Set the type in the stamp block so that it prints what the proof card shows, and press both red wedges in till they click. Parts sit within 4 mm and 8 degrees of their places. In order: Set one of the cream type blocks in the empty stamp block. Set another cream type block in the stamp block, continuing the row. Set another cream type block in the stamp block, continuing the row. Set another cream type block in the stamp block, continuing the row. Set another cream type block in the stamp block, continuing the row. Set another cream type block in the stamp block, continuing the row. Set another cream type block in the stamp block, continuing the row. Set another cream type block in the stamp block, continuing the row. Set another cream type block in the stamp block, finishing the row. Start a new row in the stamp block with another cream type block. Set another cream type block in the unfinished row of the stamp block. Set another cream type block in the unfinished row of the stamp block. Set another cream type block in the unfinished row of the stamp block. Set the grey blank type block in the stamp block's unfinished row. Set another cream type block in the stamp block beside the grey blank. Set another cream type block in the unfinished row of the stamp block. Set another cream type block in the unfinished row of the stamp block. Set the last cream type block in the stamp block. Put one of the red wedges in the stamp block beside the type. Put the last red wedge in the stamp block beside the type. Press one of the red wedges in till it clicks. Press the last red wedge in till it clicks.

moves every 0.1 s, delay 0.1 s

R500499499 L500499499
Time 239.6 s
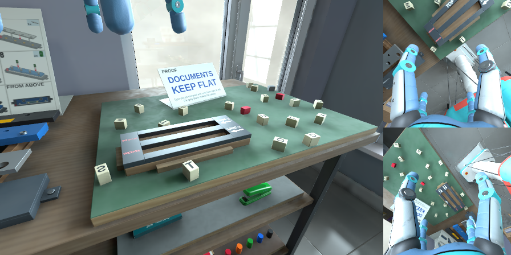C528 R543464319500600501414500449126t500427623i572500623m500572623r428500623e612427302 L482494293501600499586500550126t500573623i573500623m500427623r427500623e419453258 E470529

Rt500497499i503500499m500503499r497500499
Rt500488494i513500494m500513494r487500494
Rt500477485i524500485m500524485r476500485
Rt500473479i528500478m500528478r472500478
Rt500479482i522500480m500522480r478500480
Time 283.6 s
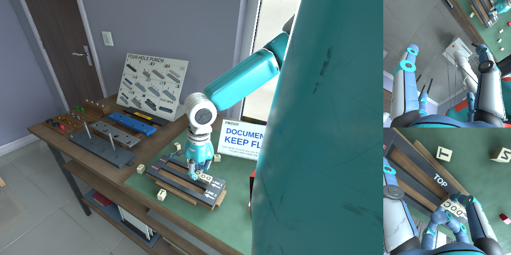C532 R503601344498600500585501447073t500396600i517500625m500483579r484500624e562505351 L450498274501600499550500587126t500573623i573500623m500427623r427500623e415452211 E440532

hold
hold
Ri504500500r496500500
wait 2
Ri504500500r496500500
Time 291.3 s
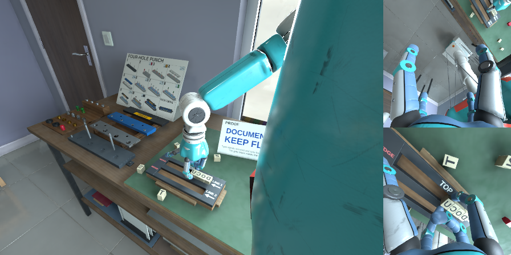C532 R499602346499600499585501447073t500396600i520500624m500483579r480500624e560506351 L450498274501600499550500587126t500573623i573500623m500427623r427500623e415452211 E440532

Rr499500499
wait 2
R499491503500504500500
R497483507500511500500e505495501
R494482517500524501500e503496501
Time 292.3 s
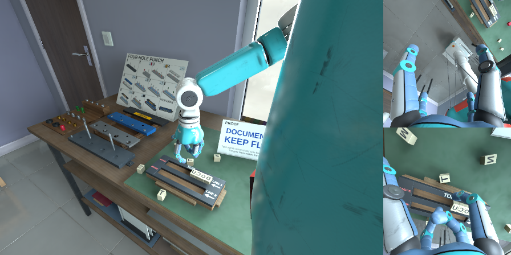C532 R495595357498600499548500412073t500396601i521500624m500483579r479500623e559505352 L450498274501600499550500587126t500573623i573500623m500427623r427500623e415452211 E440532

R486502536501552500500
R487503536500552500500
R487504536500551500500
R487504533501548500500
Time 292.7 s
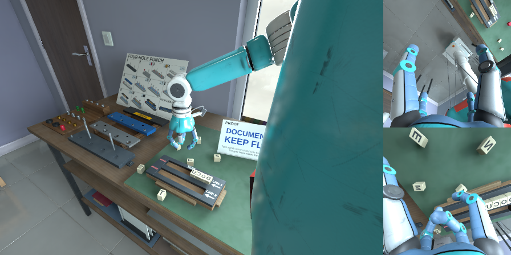C532 R490596373498600499473499404073t500396601i521500624m500483579r479500623e552510351 L450498274501600499550500587126t500573623i573500623m500427623r427500623e415452211 E440532

R488504529501542500500
R492503520501529500500
R496502511501517500500
R500500505
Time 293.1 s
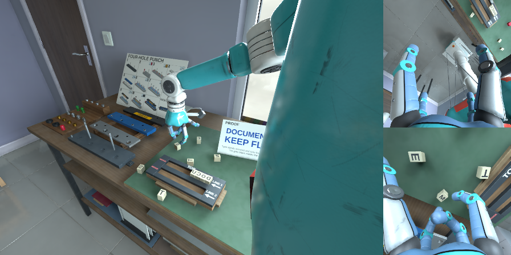C532 R485599385498600499423498436073t500396601i521500624m500483579r479500623e541514349 L450498274501600499550500587126t500573623i573500623m500427623r427500623e415452211 E440532

hold
R501498500500500500500
hold
hold
R500503500500499500500
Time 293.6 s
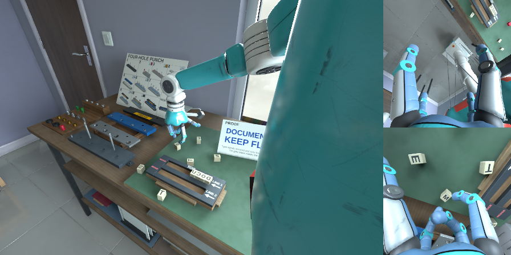C532 R485599386498600500419498441073t500396601i521500624m500483579r479500623e540514349 L450498274501600499550500587126t500573623i573500623m500427623r427500623e415452211 E440532

R499508501
R499513502500499500500
R500515501500499500500
R501512500
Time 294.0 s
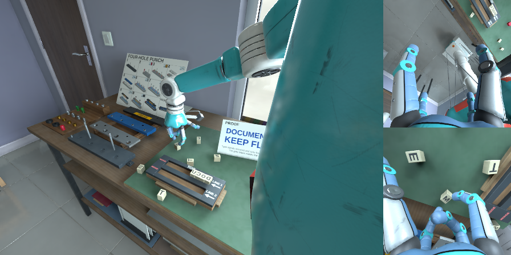C532 R484603386498600499420498441073t500396601i521500624m500483579r479500623e536516347 L450498274501600499550500587126t500573623i573500623m500427623r427500623e415452211 E440532

R501507500
hold
hold
hold
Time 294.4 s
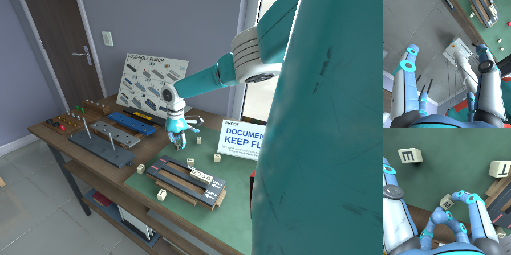C532 R485607386499600499420498440073t500396601i521500624m500483579r479500623e534518345 L450498274501600499550500587126t500573623i573500623m500427623r427500623e415452211 E440532

hold
Ri496500501r504500501
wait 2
Ri495500499r505500500
Ri495500499r505500499
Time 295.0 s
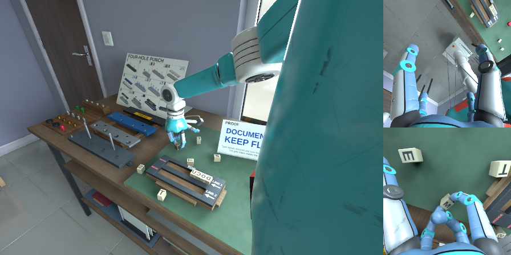C532 R485607387498600499420498440073t500396601i518500625m500483579r482500624e534518346 L450498274501600499550500587126t500573623i573500623m500427623r427500623e415452211 E440532

hold
Ri494500498r507500498
Ri492500497r508500497
hold
Rr508500497
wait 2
R501493496500495500500
R503487492500488500500
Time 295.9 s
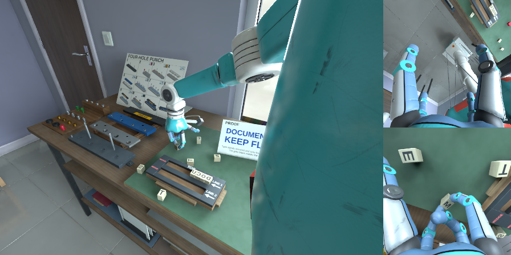C532 R485607387498600499420498440073t500396601i516500624m500483579r484500624e534518346 L450498274501600499550500587126t500573623i573500623m500427623r427500623e415452211 E440532

R507485485500476500500
R509487476500465500500
R511488470500455500500
R512489467500450500500
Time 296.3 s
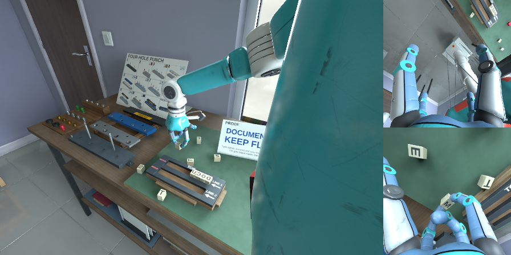C532 R486601381498600500444499417073t500396601i516500624m500483579r484500625e543515348 L450498274501600499550500587126t500573623i573500623m500427623r427500623e415452211 E440532

R512490466499449500500
R512491465499449500500
R512492465499448500500
R511493466499449500500e512485505
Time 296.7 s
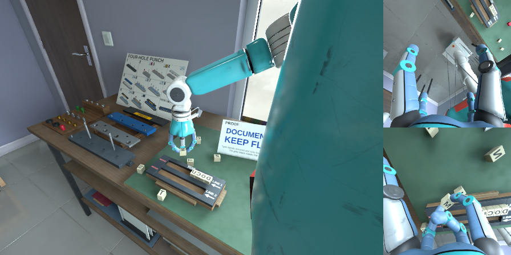C532 R491597367498600500516500401073t500396601i516500624m500483579r484500625e554509351 L450498274501600499550500587126t500573623i573500623m500427623r427500623e415452211 E440532

R511494469499453500500
R509495472500458500500
R507497480500471500500
R504498489499484500500
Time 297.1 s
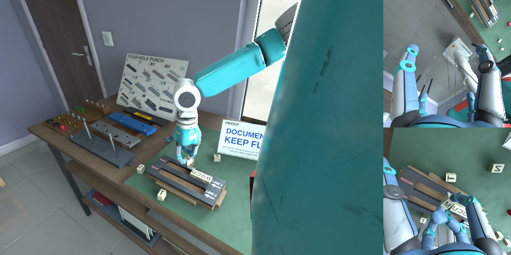C532 R495595353498600500576501435073t500396601i516500624m500483579r484500625e559504352 L450498274501600499550500587126t500573623i573500623m500427623r427500623e415452211 E440532

R502499495499493500500
hold
hold
hold
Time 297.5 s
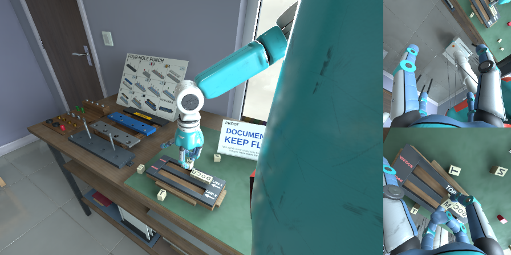C532 R496595350498600499585501447073t500396601i516500624m500483579r484500625e559503353 L450498274501600499550500587126t500573623i573500623m500427623r427500623e415452211 E440532

R500503500
R500507499500501500500
R500508497
R499507497
R500506497
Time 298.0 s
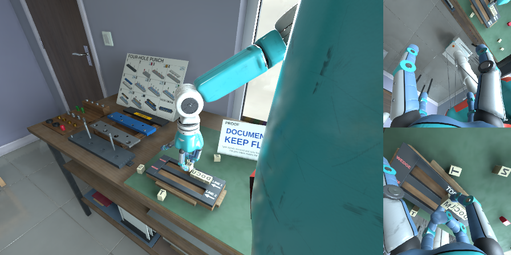C532 R496598350498600499585501447073t500396601i516500624m500483579r484500625e558505352 L450498274501600499550500587126t500573623i573500623m500427623r427500623e415452211 E440532

R500505497
R501505497
R502506499
hold
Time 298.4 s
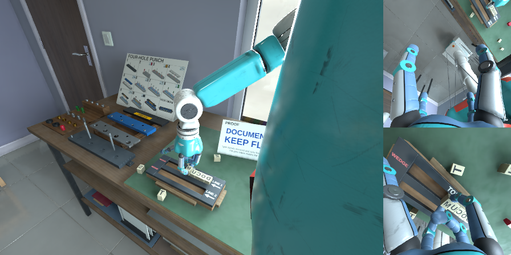C532 R495601349498600499584501446073t500396601i516500624m500483579r484500625e557507351 L450498274501600499550500587126t500573623i573500623m500427623r427500623e415452211 E440532

hold
hold
Ri504500500r496500500
hold
hold
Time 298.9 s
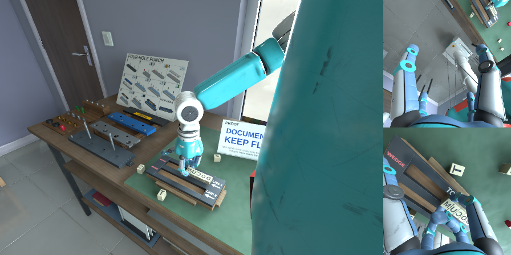C532 R496602349498600499584501447073t500396601i518500625m500483579r483500625e557508351 L450498274501600499550500587126t500573623i573500623m500427623r427500623e415452211 E440532

Ri503500500r496500500
Rr498500500
Ri501500499r498500499
hold
hold
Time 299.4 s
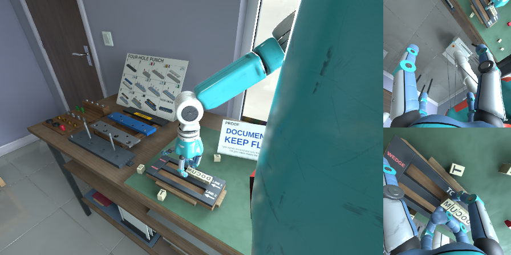C532 R496602349498600499584501446073t500396601i521500624m500483579r479500624e557508351 L450498274501600499550500587126t500573623i573500623m500427623r427500623e415452211 E440532

hold
R503493498
R508487495500502500500
R519484489500504500500
R531486482500507500500
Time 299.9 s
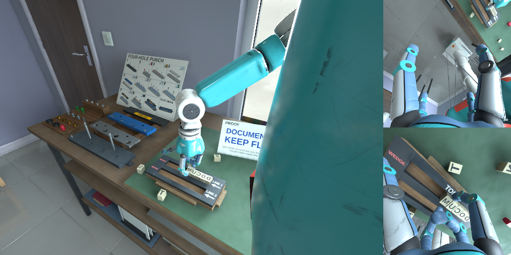C532 R497600348498600499584501446073t500396601i521500623m500483579r479500624e559506351 L450498274501600499550500587126t500573623i573500623m500427623r427500623e415452211 E440532

R544489476500510500500
R553492471500511500500
R558495468500512500500
R560498466500513500500
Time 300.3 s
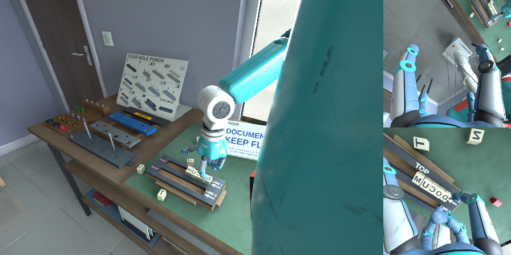C532 R514595339498600500576501435073t500396601i521500623m500483579r478500624e573498351 L450498274501600499550500587126t500573623i573500623m500427623r427500623e415452211 E440532

R561500466500514500500
R561501466500514500500
R561502466500513500500e534485483
R561502466500513500500e533488480
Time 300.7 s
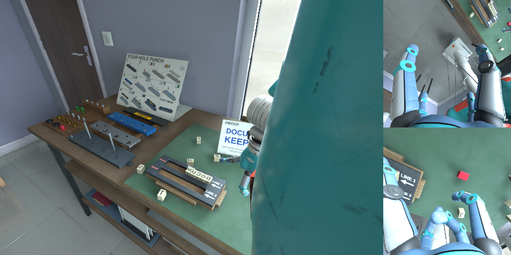C532 R540596324498600500562501422073t500396601i521500623m500483579r478500624e587490346 L450498274501600499550500587126t500573623i573500623m500427623r427500623e415452211 E440532

R561502465500513500500e532489478
R561503466500513500500e531490476
R559503467500513500500e531491473
R556503469500513500500
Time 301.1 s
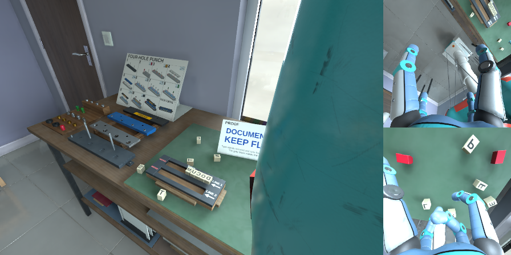C532 R566597310498600500546501411073t500396601i521500623m500483579r478500624e601484336 L450498274501600499550500587126t500573623i573500623m500427623r427500623e415452211 E440532

R548503473500511500500
R539503478500508500500
R524502486500505500500
R512501494
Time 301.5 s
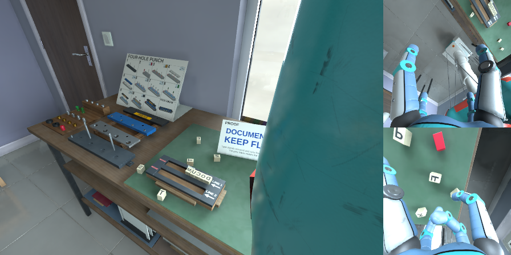C532 R587599299498600500531501405073t500396601i521500623m500483579r478500624e612482325 L450498274501600499550500587126t500573623i573500623m500427623r427500623e414452211 E440532

R504500498
hold
R500499500
hold
hold
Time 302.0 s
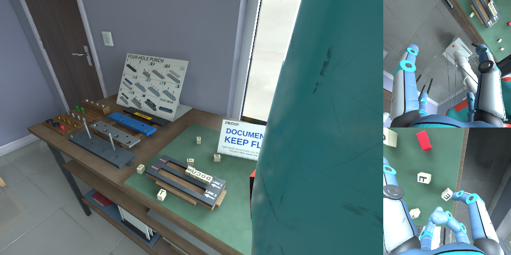C532 R591599297499600500529501404073t500396601i521500623m500483579r478500624e614482323 L450498274501600499550500587126t500573623i573500623m500427623r427500623e415452211 E440532

hold
hold
R500499501
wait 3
R500504499
R499509499
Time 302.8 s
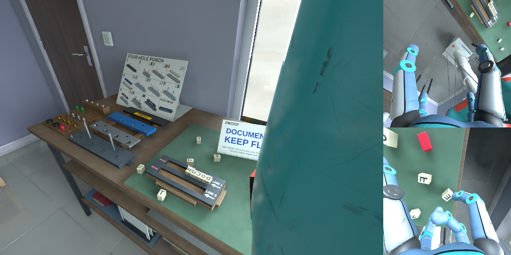C532 R591600297499600500529501404073t500396600i521500623m500483579r478500624e613482323 L450498274501600499550500587126t500573623i573500623m500427623r427500623e415452211 E440532

R500513499
R500514499
R500512500
R500508500
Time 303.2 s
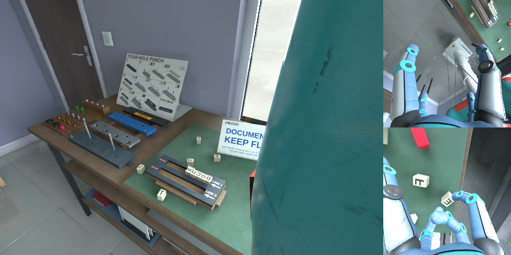C532 R590606297499600500529501404073t500396601i521500623m500483579r478500624e614487321 L450498274501600499550500587126t500573623i573500623m500427623r427500623e415452211 E440532

hold
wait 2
Ri496500501r504500501
hold
hold
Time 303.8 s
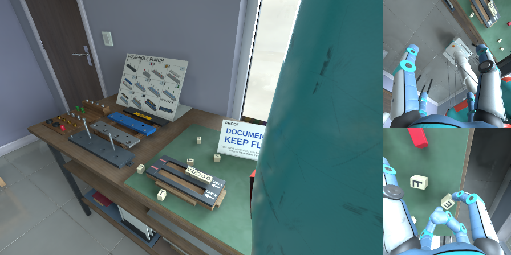C532 R590607297499600500529501404073t500396600i521500624m500483579r479500624e614489321 L450498274501600499550500587126t500573623i573500623m500427623r427500623e415452211 E440532

Ri495500499r505500499
Ri495500499r505500499
Rr505500499
Ri493500498r507500498
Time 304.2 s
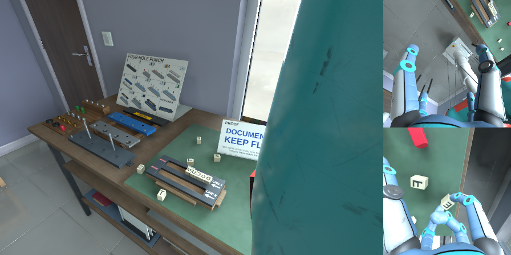C532 R590607297499600500529501404073t500396600i517500624m500483579r483500624e614489321 L450498274501600499550500587126t500573623i573500623m500427623r427500623e415452211 E440532

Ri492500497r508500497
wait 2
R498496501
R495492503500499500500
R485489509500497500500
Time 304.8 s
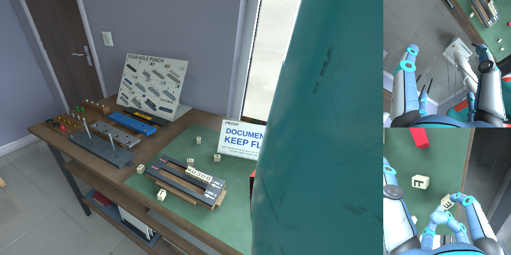C532 R590606297499600500529501404073t500396601i516500625m500483579r483500625e613488321 L450498274501600499550500587126t500573623i573500623m500427623r427500623e415452211 E440532

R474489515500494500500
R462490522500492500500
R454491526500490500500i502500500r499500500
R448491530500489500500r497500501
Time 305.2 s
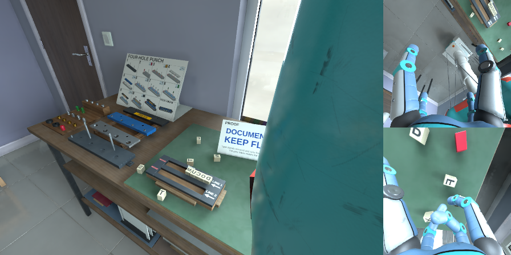C532 R577602305498600500538501408073t500396601i510500622m500483579r490500622e607487329 L450498274501600500550500587126t500573623i573500623m500427623r427500623e415452211 E440532

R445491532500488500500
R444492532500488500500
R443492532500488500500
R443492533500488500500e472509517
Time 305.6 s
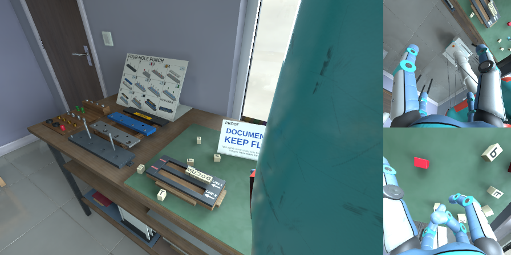C532 R553599318498600500554501416073t500396601i513500623m500483579r487500623e594488341 L450498274501600500550500587126t500573623i573500623m500427623r427500623e415452211 E440532

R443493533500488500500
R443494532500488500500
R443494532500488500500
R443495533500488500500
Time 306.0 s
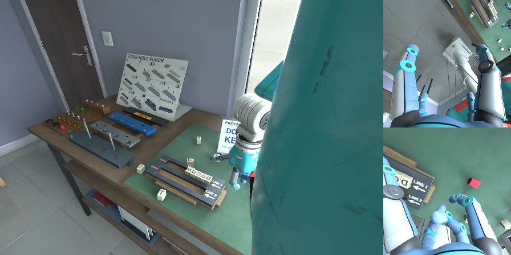C532 R528596332498600500568501427073t500396601i514500623m500483579r487500623e582493348 L450498274501600500550500587126t500573623i573500623m500427623r427500623e415452211 E440532

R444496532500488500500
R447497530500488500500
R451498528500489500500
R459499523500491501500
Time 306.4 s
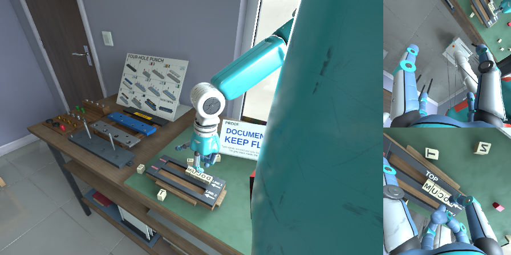C532 R504595345499600499580501440073t500396601i514500623m500483579r487500623e566499353 L450498274501600500550500587126t500573623i573500623m500427623r427500623e415452211 E440532

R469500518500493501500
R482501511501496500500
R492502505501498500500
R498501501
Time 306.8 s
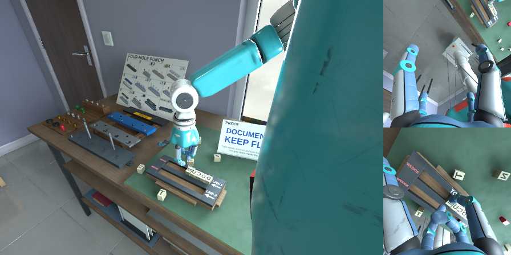C532 R493595352498600499585501447073t500396600i514500623m500483579r487500623e556503353 L450498274501600499550500587126t500573623i573500623m500427623r427500623e415452211 E440532

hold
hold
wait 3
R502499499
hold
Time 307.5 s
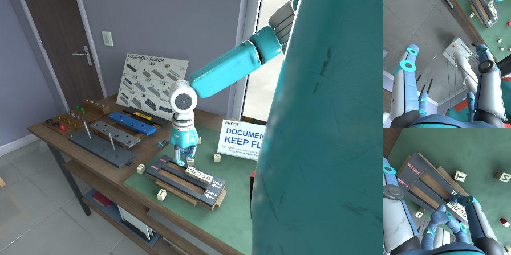C532 R492596352498600500585501447073t500396600i514500623m500483579r487500623e555503353 L450498274501600499550500587126t500573623i573500623m500427623r427500623e415452211 E440532

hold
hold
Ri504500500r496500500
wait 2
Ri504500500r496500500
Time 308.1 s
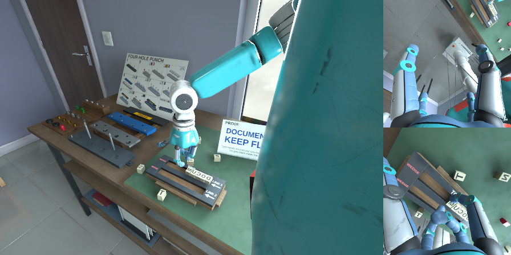C532 R492596352498600500585501447073t500396600i516500623m500483579r484500623e555503353 L450498274501600499550500587126t500573623i573500623m500427623r427500623e415452211 E440532

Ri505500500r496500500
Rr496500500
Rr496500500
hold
